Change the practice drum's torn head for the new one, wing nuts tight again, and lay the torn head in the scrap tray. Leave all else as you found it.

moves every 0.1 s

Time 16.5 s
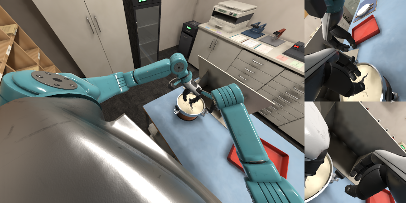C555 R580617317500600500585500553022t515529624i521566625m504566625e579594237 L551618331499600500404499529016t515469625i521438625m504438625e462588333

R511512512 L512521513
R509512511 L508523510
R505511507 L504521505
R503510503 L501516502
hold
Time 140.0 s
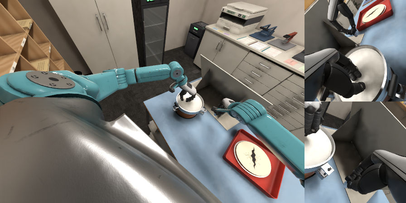C555 R592626319502600504547496588002t515540624i519557625m504557625e605576227 L553633344498600500402498517013t516469623i521442624m505439624e461584337

R473480520502491499500 Lt499498500
R471495521501493500500 Li500497501
R479502517500496500500 Lt499499500
R490504509 Li500496501m500498501
R497502504
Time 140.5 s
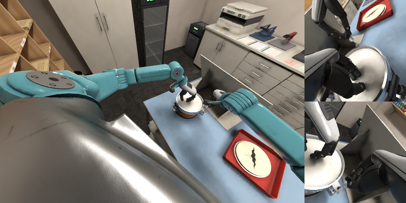C555 R580621327503600505538494592002t515540624i519557625m504557625e601575235 L553633344499600500402499517015t516470624i521441624m505439624e461584336

Rt503525488i501482492
Lt499497500i500498501
Lt499496500
Ri496485494
hold
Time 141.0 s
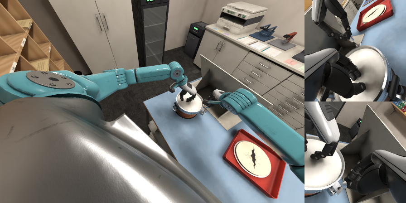C555 R580621327503600505538494592002t515539624i524555625m504557625e601575235 L553633344499600500402499517015t516470624i521440624m505438625e461584337

R502502502 Lt499498500
Li500497501
R502502502t503525489i499483492 Lt499499500
hold
hold
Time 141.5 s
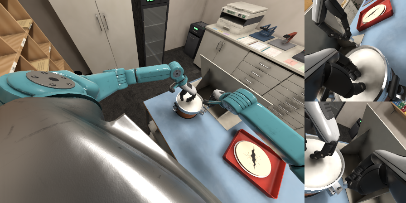C555 R581621327503600505538494592002t514539624i520556625m504557625e601575235 L553633344499600500402499517015t516470624i521440624m505438625e461584337

Li500496501
R500503501
R499507501
R499512501
R501513501
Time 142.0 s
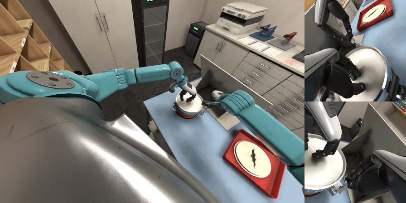C555 R580624327503600505538494592002t514539624i520556625m504557625e600576235 L553633344499600500402499517016t516470624i521440624m505438625e461584336

R501513501
R501513501
R501511502
R501507502
Lt499500501
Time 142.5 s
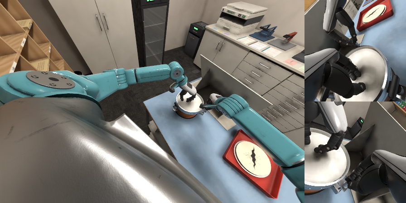C555 R580629327503600505538494592002t513539624i520556625m504557625e599578234 L553633344499600500402499517016t516470624i521440624m505438625e461584337

R500502501
hold
Rt504520492i500487495m500493497
R500502502t501508498i500495498m500497499
R500502503t500499500i500501500m500501500
R500502504t500499500i500501500
R500502504t500499500i500502500m500502500
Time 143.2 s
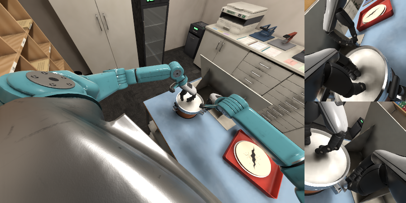C555 R580629327502600505538494592006t512537625i519557625m504558625e598578235 L553633344499600500401499517017t516470624i521439625m505437625e461584337

R501501505t501499500i500502500m500503500
R501501506t501495499i500505500m500505500
R501501508t503489499i500511500m500510500
R500501508t504488499i501510500
R500500508t504490499
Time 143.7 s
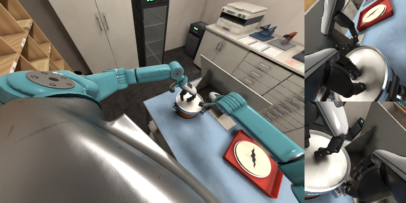C555 R580629330502600505538494592026t514526624i520567625m504567625e597578237 L553633344499600500402499517017t516470624i521439625m505437625e461584337

R501500508t502496500
R501501513498499501500t500501500i501501500
R502501518495498503500t499503501
R508501519495497502500t500505500
R515501516t500508500
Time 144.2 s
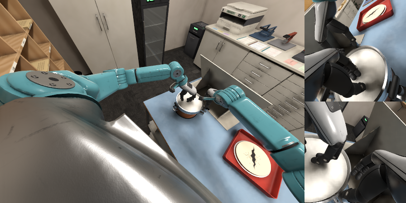C555 R580629336500600500536500593036t515518625i521569625m504569625e593575243 L554633344499600500401499517017t516470624i521439625m505437625e461584337

R521501505500498500500t500509499e506493500
R523501493500498500500t498509499
R517502483500497500500
R506502478500497500500t496502500
R492503480500497500500t496498500
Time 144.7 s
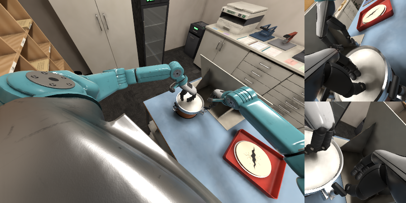C555 R587628332500600500532500595023t516531623i521569625m504569625e599574238 L553633344499600500402499517017t516470624i521438625m505437625e461584337

R482503487t497495501
R478503499499498501500t499493501
R479502509499497500500t501493501
R485501518500497500500t503493501
R493500524500497500500t506496501
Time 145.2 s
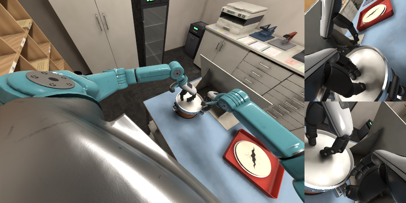C555 R578629331501600500528500596032t510522624i521569625m504569625e596576239 L553633344499600500401499517017t516470624i521438625m505437625e461584337

R506500524500497501500
R516500519t506504500
R523500507501498500500t503507499
R524501496501498500500t500509499
R519501485500497500500t497508499e517498483
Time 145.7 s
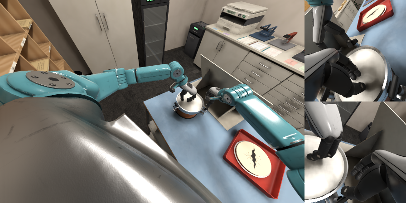C555 R585629337499600501524500597030t521524624i521569625m504569625e595574242 L554633344499600500402499517017t516470624i521438625m505437625e461584336

R509503478t494504499e519500479
R496503479500497500500t494499500
R484503484500497500500t495496500
R478502496499497500500t497493501
R477502506t499493501
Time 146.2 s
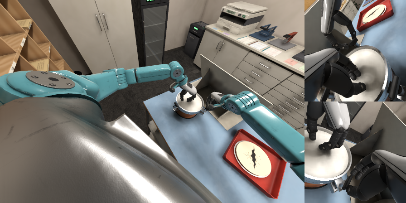C555 R582629329500600500519500598025t512529623i521569625m504569625e600575236 L553633344499600500402499517017t516470624i521438625m505437625e461584337

R483502516500498500500t502494501
R491501523500497500500t505497501
R504500524500497500500t506500501
R514500520500498501500t506504500
R522501510501498500500t503507500
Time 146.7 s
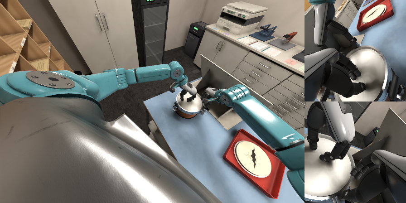C555 R580629337500600499515501599037t517517625i521569625m504569625e594573243 L554633344499600500401499517017t516470624i521438625m505437625e461584337

R525501500501497500500t500509499
R521501488t497508499
R512502479500498500500t495504499
R498503478499497500500t495500500
R488503483499497500500t495496501e509502487
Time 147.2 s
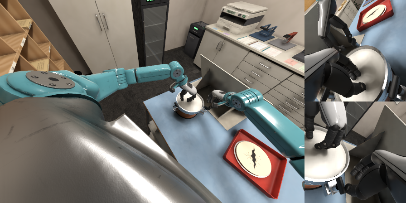C555 R585629331500600501510499599023t516531623i521569625m504569625e600574236 L553633344499600500402499517017t516470624i521438625m505437625e461584337

R482503495499497500500t497494501e501500498
R482502506t500493501
R487501508t502494501
R493501505500499501500t505496501
Rt507500501
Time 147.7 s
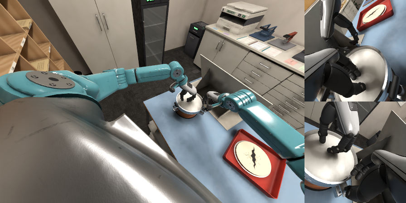C555 R579629330500600499507501600033t510521624i521569625m504569625e599574237 L553633344499600500401499517017t516470624i521438625m505437625e461584337

Rt507501500
Rt507503500
Rt506504499
R500500503t505505499
hold
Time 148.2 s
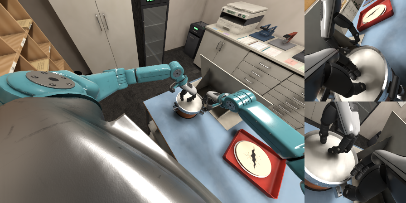C555 R579630330500600500507500600033t516521625i521569625m504569625e599574237 L553633344499600500401499517017t516470624i521438625m505437625e461584337

Rt503505499
Rt503505500
Rt502505500
Rt502505500
Rt501505499
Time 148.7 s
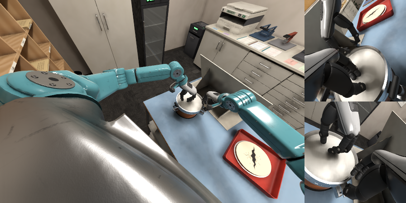C555 R579630330500600500507501600031t517523625i521569625m504569625e599574237 L553633344499600500401499517017t516470624i521438625m505437625e461584337

R501500502t499502499i500496500m500495500
R501499498i500490500m500490500
R502499495t499501500i500491500m500492500
R503500494t500512498i500496499m500499499
R503501496500507500500t502528492i499489495m501496497
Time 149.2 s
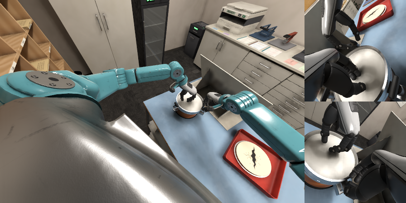C555 R579629328500600500507500600020t516526624i521560625m504561625e601574235 L553633344499600500402499517017t516470624i521438625m505437625e461584337

R501501500500522500500t499500500i500499500m500498500
R501501503500536500500t499493502i500500502
R502500506500546500500t500501500i500503501m500501500
R503501505500552500500t503523492i499489495m500495497e469506526
R504501504500553499500t506539481i499479489m501489494e464501531
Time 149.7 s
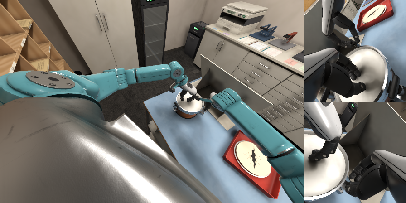C555 R579629328499600500565501576013t513531624i520556623m504562625e592579241 L554633344499600500401499517017t516470624i521438625m505437625e461584337

R504501503499551499500t507541479i499479489m501486494e465491534
R505501503499549499500t509540479i500486492m500483492e466479536
R506500502500540499500i500487493m500481492e473476530
R506500501500523499500t514539479i499491496m499479491
Rt518538480i500497499m499479491
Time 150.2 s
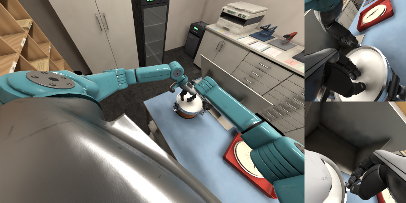C555 R580629329500600501599500516004t505535622i520542617m506565626e578572255 L554633344499600500402499517017t516470624i521438625m505437625e461584336

Rt519535483i500501501m498483493
R506501498t521532486i500508504m500484493
R506501498498500500500t517524492m500487495 Lt499500500
R505501499498483500500t506509498i500499500m499495498e521497490 L499512499t499504500i500495500m499496500
R504501499498463500500t498500500i500495497m499500500e539496478 L500509499t499512501i500487501m499488501
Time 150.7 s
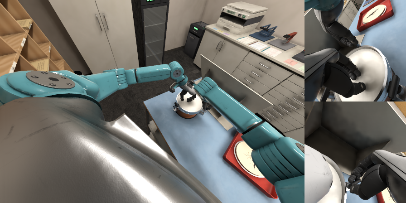C555 R580629329501600501596499526007t506534623i521547620m505565626e581572254 L554633344499600500401499517018t516470624i521438625m504437625e461584336

R503500499499453501500t497499499i500495497m499502500e545495472 L502505498t499517501i500482501m500482501
R501497498499454501500t497498499i500498498m500504501 L502501499t499518501i500482501m500484501
R501487496499470500500t499498499i500499498m500504500 L500489499t499516499i500484500m500486500
R502476495500487500500t501494500i500504499m500505500 L499476500500497500500t500508499i501488500m500490500
R504471487500493501500t506489502i501518504m500509500 L492464505500486500500t500502500i500497500m500497500
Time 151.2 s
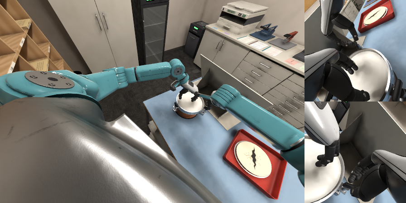C555 R579624328500600500564500577011t503531622i521545618m505568626e597568243 L554628343499600500401499516060t515490624i521415625m504416625e460583337

R509472477500492501500t509485502i502527507m500513500e526484477 L483462512500475500500t500498500i500502500m500502500
R513474469500490500500t508484502i500528506m500515500e530484469 L474465519500468499500i500504500
R513477466500490500500t506489501i499519503m500509500e529486466 L468471523500466499500i500503500
R512481468499491500500i498511500m500502499 L467477523500468500500m500501500
R511484472499492501500t502498500i499505500 L471481521500473500500
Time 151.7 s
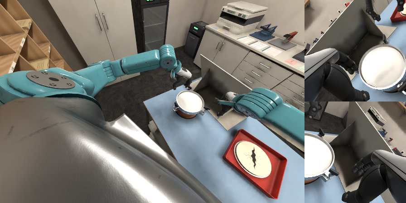C555 R585611313500600501551499586054t514512624i522579625m505584626e611561228 L540611352500600500407500464056t515489624i521418625m504417625e447577340

R508492479499494501500 L479490516500481500500
R506499486499496500500t501500500 L486498511500488500500
R503502493 L492502506500494501500
hold
hold
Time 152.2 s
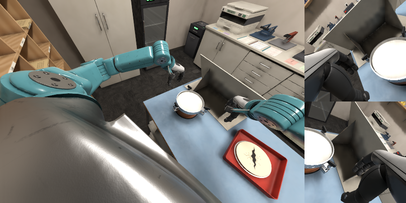C555 R588609306500600500546500589055t515512624i521582625m505583625e614560221 L534609357500600500416500446055t515488624i521418625m504418625e442576339

hold
hold
hold
R499500499
hold
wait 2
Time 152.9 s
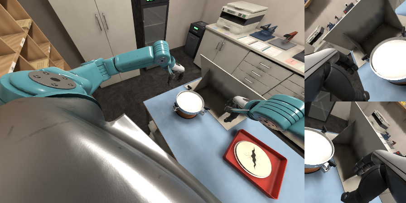C555 R587609306500600500546500589055t515512624i521582625m505583625e614560221 L534609357500600500416500446055t515488624i521418625m504418625e442576339

hold
hold
hold
hold
hold
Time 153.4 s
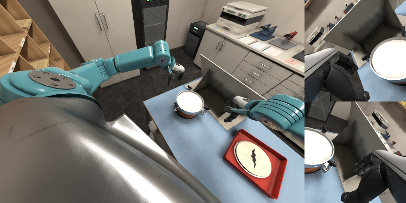C555 R587609306500600500546500589055t515512624i521582625m505583625e614560221 L534609357500600500416500446055t515488624i521418625m504418625e442576339

done
